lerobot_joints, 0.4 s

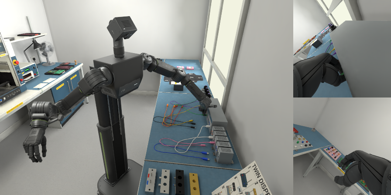R joints -45 21 84 132 52 -72 18, 181 -600 1161, 25 -17 -95, 60 -75 29, 25, tips 12 20 105, 20 58 105, 5 58 105, -8 33 55, -18 32 50. L joints 50 52 -86 53 52 -74 140, 444 556 859, 8 5 -100, 51 -86 0, 5, tips 11 -31 104, 17 -48 105, 6 -49 105, -8 -36 47, -18 -35 43. Torso joints 882. Base. Camera 838 -752 1698, -54 70 -46, 79 61 -1
{"right_j1.pos": -45.1, "right_j2.pos": 21.4, "right_j3.pos": 83.7, "right_j4.pos": 131.6, "right_j5.pos": 51.9, "right_j6.pos": -71.8, "right_j7.pos": 17.6, "right_grip.pos": 31, "right_thumb_x.pos": 12.5, "right_thumb_y.pos": 20.4, "right_thumb_z.pos": 104.7, "right_index_x.pos": 19.6, "right_index_y.pos": 58.1, "right_index_z.pos": 105.5, "right_middle_x.pos": 5.2, "right_middle_y.pos": 58.0, "right_middle_z.pos": 105.0, "right_ring_x.pos": -8.5, "right_ring_y.pos": 33.3, "right_ring_z.pos": 55.1, "right_little_x.pos": -18.1, "right_little_y.pos": 32.5, "right_little_z.pos": 50.2, "left_j1.pos": 50.3, "left_j2.pos": 51.8, "left_j3.pos": -86.0, "left_j4.pos": 53.0, "left_j5.pos": 51.8, "left_j6.pos": -74.4, "left_j7.pos": 139.5, "left_grip.pos": 7, "left_thumb_x.pos": 10.9, "left_thumb_y.pos": -30.8, "left_thumb_z.pos": 103.8, "left_index_x.pos": 17.0, "left_index_y.pos": -48.5, "left_index_z.pos": 105.3, "left_middle_x.pos": 5.6, "left_middle_y.pos": -48.9, "left_middle_z.pos": 104.8, "left_ring_x.pos": -8.2, "left_ring_y.pos": -36.0, "left_ring_z.pos": 47.3, "left_little_x.pos": -18.2, "left_little_y.pos": -34.8, "left_little_z.pos": 43.2, "t1.pos": 882.0, "forward.pos": 0.0, "left.pos": 0.0, "turn_left.pos": 0.0}

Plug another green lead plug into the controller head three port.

{"right_j1.pos": -45.0, "right_j2.pos": 21.6, "right_j3.pos": 83.5, "right_j4.pos": 131.7, "right_j5.pos": 51.6, "right_j6.pos": -71.9, "right_j7.pos": 17.9, "right_grip.pos": 31, "right_thumb_x.pos": 12.6, "right_thumb_y.pos": 20.4, "right_thumb_z.pos": 104.7, "right_index_x.pos": 19.5, "right_index_y.pos": 58.7, "right_index_z.pos": 106.0, "right_middle_x.pos": 5.2, "right_middle_y.pos": 57.9, "right_middle_z.pos": 105.0, "right_ring_x.pos": -8.5, "right_ring_y.pos": 33.3, "right_ring_z.pos": 55.1, "right_little_x.pos": -17.6, "right_little_y.pos": 32.5, "right_little_z.pos": 49.5, "left_j1.pos": 50.7, "left_j2.pos": 50.1, "left_j3.pos": -85.7, "left_j4.pos": 49.6, "left_j5.pos": 51.9, "left_j6.pos": -73.7, "left_j7.pos": 137.9, "left_grip.pos": 0, "left_thumb_x.pos": 21.3, "left_thumb_y.pos": -73.9, "left_thumb_z.pos": 71.6, "left_index_x.pos": 15.0, "left_index_y.pos": -23.5, "left_index_z.pos": 91.5, "left_middle_x.pos": 3.2, "left_middle_y.pos": -25.0, "left_middle_z.pos": 89.8, "left_ring_x.pos": -8.4, "left_ring_y.pos": -35.4, "left_ring_z.pos": 47.0, "left_little_x.pos": -17.7, "left_little_y.pos": -34.0, "left_little_z.pos": 43.8, "t1.pos": 882.0, "forward.pos": 0.1, "left.pos": 0.0, "turn_left.pos": 0.0}
